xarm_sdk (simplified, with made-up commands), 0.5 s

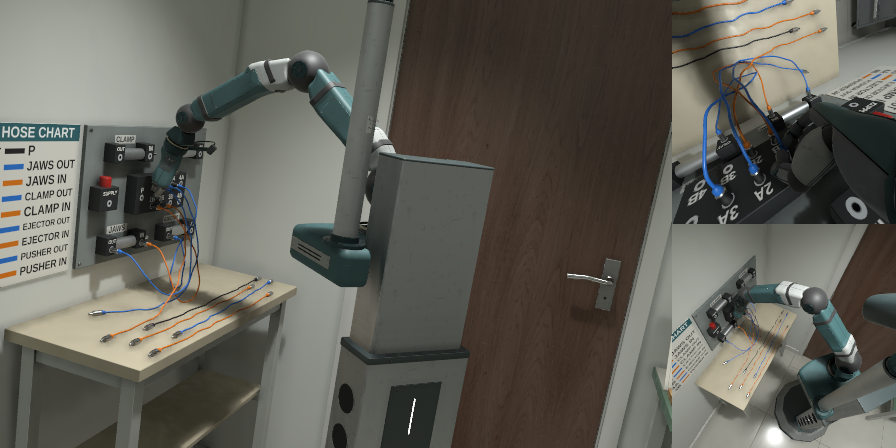R 621 368 294, 79 -9 -61, -47 54 -69, 1, tips 17 35 106, 19 56 108, 7 45 63. Base. Camera -1212 880 602, 85 -50 -18, -48 -86 15
arm.set_servo_cartesian([620.9, 368.4, 294.4, -131.3, 22.6, -115.2])
arm.set_gripper_position(6)
arm.move_thumb(17.1, 34.8, 106.1)
arm.move_index(18.5, 56.0, 107.8)
arm.move_middle(6.8, 45.2, 62.9)
base.move(0.0, 0.0, 0.0)

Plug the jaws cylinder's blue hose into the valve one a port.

arm.set_servo_cartesian([620.7, 368.3, 295.7, -131.4, 22.6, -115.2])
arm.set_gripper_position(90)
arm.move_thumb(17.9, 27.1, 107.2)
arm.move_index(20.7, 64.0, 108.0)
arm.move_middle(6.8, 44.7, 65.4)
base.move(0.2, 0.0, 0.0)
